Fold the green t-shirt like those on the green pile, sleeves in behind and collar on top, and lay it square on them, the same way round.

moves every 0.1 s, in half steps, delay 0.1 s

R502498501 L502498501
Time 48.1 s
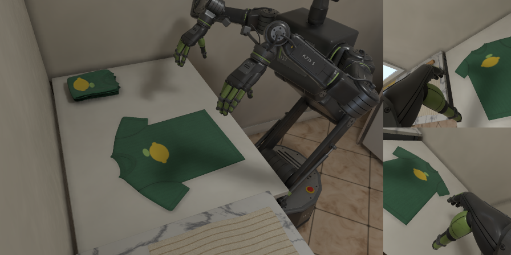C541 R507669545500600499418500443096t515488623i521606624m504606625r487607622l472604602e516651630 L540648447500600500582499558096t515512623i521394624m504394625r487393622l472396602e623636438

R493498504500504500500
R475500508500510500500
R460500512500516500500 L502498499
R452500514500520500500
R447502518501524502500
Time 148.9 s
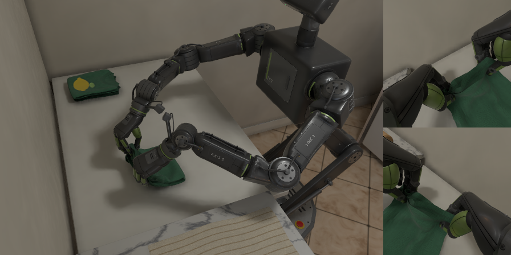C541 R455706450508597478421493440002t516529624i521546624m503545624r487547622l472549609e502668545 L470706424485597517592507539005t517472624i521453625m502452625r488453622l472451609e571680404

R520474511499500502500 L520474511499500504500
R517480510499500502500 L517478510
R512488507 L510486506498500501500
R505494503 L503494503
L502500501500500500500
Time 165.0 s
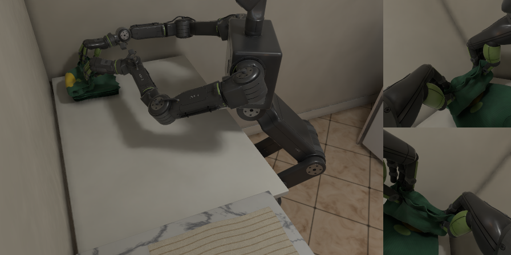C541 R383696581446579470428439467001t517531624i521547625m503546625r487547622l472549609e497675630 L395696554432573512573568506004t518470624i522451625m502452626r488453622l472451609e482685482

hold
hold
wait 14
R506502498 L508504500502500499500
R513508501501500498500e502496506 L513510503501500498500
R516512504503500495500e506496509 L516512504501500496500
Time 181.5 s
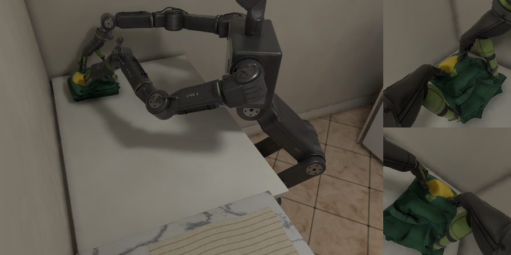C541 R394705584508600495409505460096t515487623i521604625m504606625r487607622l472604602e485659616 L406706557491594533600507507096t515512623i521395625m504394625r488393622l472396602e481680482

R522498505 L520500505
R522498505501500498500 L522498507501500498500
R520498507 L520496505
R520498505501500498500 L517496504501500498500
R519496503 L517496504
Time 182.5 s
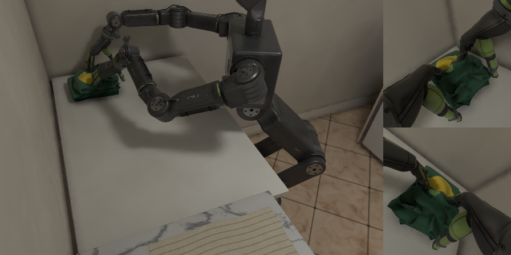C541 R403705587511599498409509460096t515487623i521605625m504607625r487607622l472604602e490659625 L415706561495593535600503507096t515512623i521395625m504394625r488393622l472396602e482683482

Ri500504499
R503498497m500499500 L501498498
Ri500505498
Ri500501500
Ri500499500
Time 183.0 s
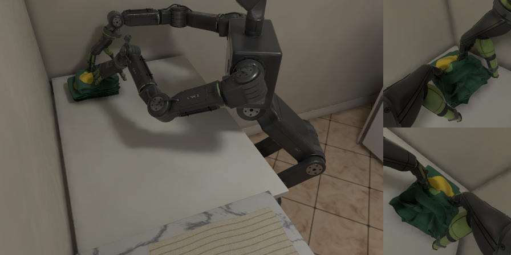C541 R404705588512599498409510460096t515487623i521607624m504607625r487607622l472604602e491659626 L416706562495593535600503507096t515512623i521395625m504394625r488393622l472396602e482683483

Ri500498501
hold
hold
hold
hold
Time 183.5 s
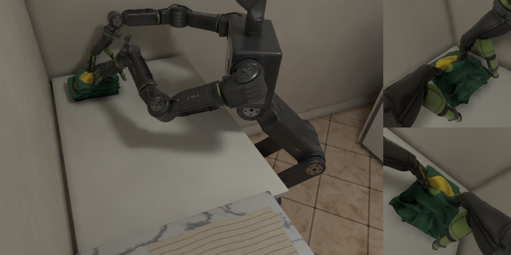C541 R404705588512599498409510460096t515487623i521606624m504607626r487607622l472604602e491659626 L416706562495593535600503507096t515512623i521395625m504394625r488393622l472396602e482683483

hold
hold
hold
hold
Rm500500501
hold
hold
Rm500499500
hold
hold
hold
hold
hold
hold
hold
hold
hold
Rm500499499
hold
hold
hold
hold
Rm500500501
hold
hold
hold
hold
hold
hold
hold
hold
hold
hold
hold
hold
hold
hold
hold
hold
hold
hold
hold
Rm500500499
hold
hold
hold
Rm500500501
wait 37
R501490496 L501492498
R499484496 L499484496
R499480496501500498500 L499480496499500498500
R499482496 L499482496
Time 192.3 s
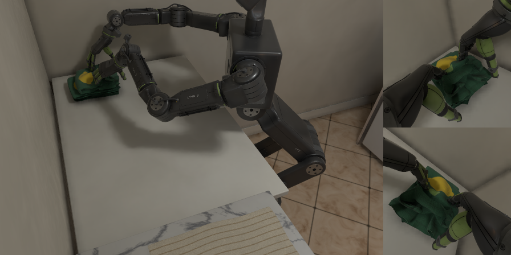C541 R403703588512599498409510460096t515487623i521606624m504607625r487607622l472604602e490658626 L416705561495593535600503507096t515512623i521395625m504394625r488393622l472396602e481683483

R501484496 L499484498501500498500
R501486498 L501486498
R506488498501500498500 L506490498501500498500
R511492501501500496500 L511492501501500498500
R520494505503500495500e504488509 L520494505503500497500
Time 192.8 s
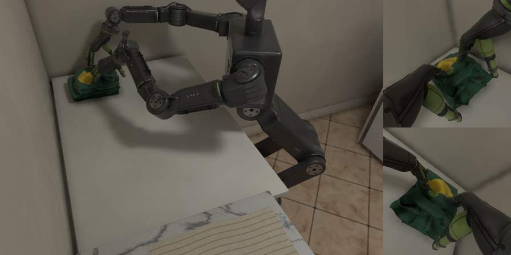C541 R403700587514599499409512460096t515487623i521606624m504607625r487607622l472604602e489656624 L416701561497593536600500507096t515512623i521395625m504394625r488393622l472396602e481681483

R527494509503500495500 L529496509503500495500
R532494510502500493500 L531496508502500493500
R531494508502500493500 L530492511502500493500e501496502
R529494507502500493500 L529494509502500493500e501496502
R527492509504500493500 L529494507504500491500e498492499
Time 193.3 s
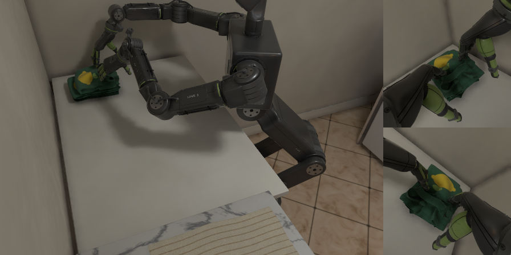C541 R410699590519598501410518460096t515487623i521606624m504607625r487607622l472604602e492654629 L423700564502592538600495507096t515512623i521395625m504394625r488393622l472396602e481682484

R529494509504500491500 L529496509504502491500e495486495
R529496509504500491500 L529494509504502493500e495490497
R527498508504500491500 L527496508504500491500
R527500508504500491500 L524500506504500491500
R524500506504500491500 L525500508504500491500
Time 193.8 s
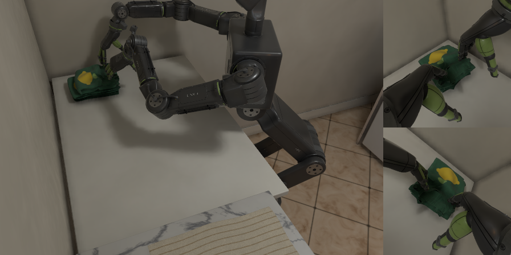C541 R418699593527596504412527461096t515487623i521606624m504607625r487607622l472604602e495653632 L430700567509591541599487507096t515512623i521395625m504394625r488393622l472396602e480680483

R524500506504500491500 L525502508504500491500
R524500506504500491500 L527500508504500491500
R525500508504500493500 L527498508504500491500e499496496
R529498509504500493500 L529498509504500493500e495488495
R529496509504500491500 L527496508504500493500e498494499
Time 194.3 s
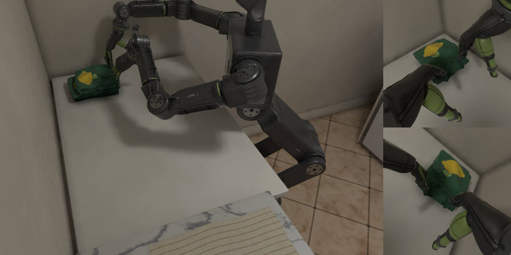C541 R424699596535593508414535462096t515487623i521606624m504607625r487607622l472604602e496652634 L437700570517588545597478506096t515512623i521395625m504394625r488393622l472396602e481681484

R522494507502500493500 L522496505502500493500e501500502
R513494503503500495500 L515494502501500496500
R508490500 L508490500
R503484497 L502484499
R501476496 L499476498e494482502
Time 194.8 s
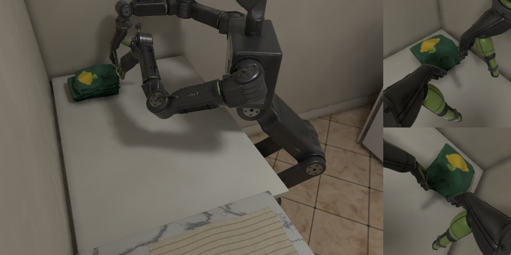C541 R429698598540591510416541463096t515487623i521606624m504607625r487607622l472604602e498652636 L442699572521586546596474506096t515512623i521395625m504394625r488393622l472396602e481680484

R501472496499500502500 L501472498e491474496
R499470496 L499470496501500502500e488468495
R499468496499500502500 L497468497499500504500e491470496
R497466495499500504500 L497470495
R497470495499500504500 L497472495499500502500
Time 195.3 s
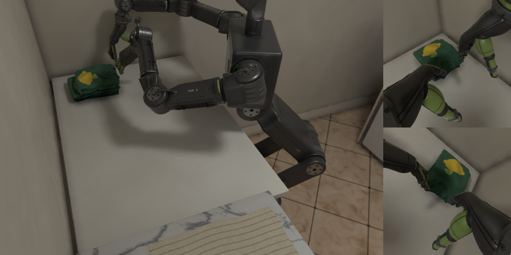C541 R429691597539592509416539463096t515487623i521606624m504607625r487607622l472604602e497649636 L441692572520586546597475506096t515512623i521395625m504394625r488393622l472396602e478673483

R499482496 L499480496
R501492498
hold
hold
hold
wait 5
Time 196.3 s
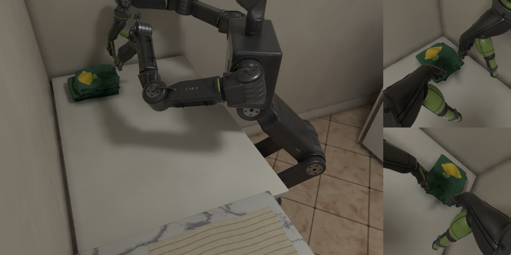C541 R428687597537592509415537463096t515487623i521606624m504607625r487607622l472604602e497647635 L440688571519587546597476506096t515512623i521395625m504394625r488393622l472396602e478671484

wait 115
R506486492 L506500482
R509472487 L512502466
R512462482 L515504453
R514458482 L517504446
R514454482 L519506439
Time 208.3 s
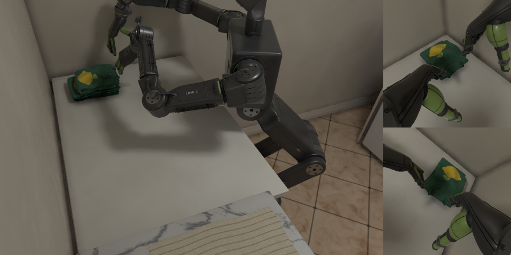C541 R430682595537592509415538463096t515487623i521606624m504607625r487607622l472604602e497646635 L443690564518587546597476506096t515512623i521395625m504394625r488393622l472396602e478674478

R516452481 L520508435
R517448479 L521510430
R517446477 L521508429e513512432
R517442477 L522508426
R517444477 L522508426
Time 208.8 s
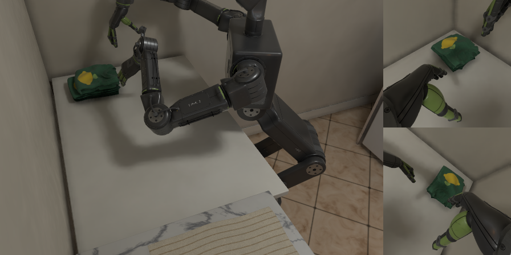C541 R434668590537593509415537463096t515487623i521606624m504607625r487607622l472604602e497640634 L448692546518587546597476506096t515512623i521395625m504394625r488393622l472396602e481679461

R517448479e499468488 L521510430
R518448481e499470488 L520508433
R516452481e496478486 L519506439
R514458482e496480486 L519506446
R511466487 L515506453
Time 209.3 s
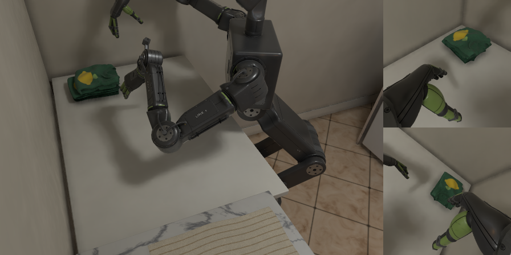C541 R438655584537593509415537463096t515487623i521606624m504607625r487607622l472604602e497633631 L454695528518587546597476506096t515512623i521395625m504394625r488393622l472396602e488682443

R510472489 L511504462
R506482492 L507500480
hold
hold
hold
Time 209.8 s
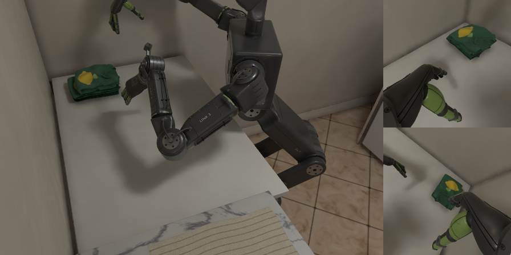C541 R439650582537592509415538463096t515487623i521606624m504607625r487607622l472604602e496629629 L456696521519587546597476506096t515512623i521395625m504394625r488393622l472396602e493683435

hold
hold
hold
hold
hold
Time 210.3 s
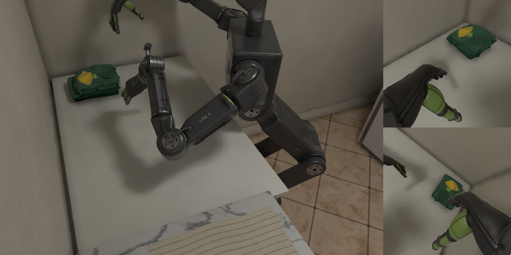C541 R439650582537592509415538463096t515487623i521606624m504607625r487607622l472604602e496629629 L456696521519587546597476506096t515512623i521395625m504394625r488393622l472396602e493683436

hold
hold
hold
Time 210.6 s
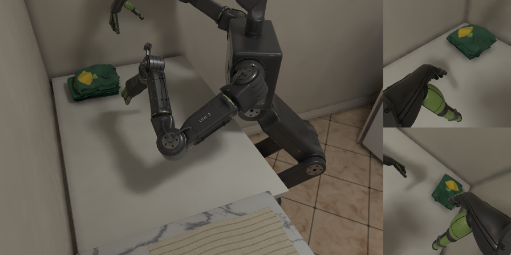C541 R439650582537592509415538463096t515487623i521606624m504607625r487607622l472604602e496629629 L456696521519587546597476506096t515512623i521395625m504394625r488393622l472396602e493683436

hold
hold
hold
hold
hold
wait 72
done
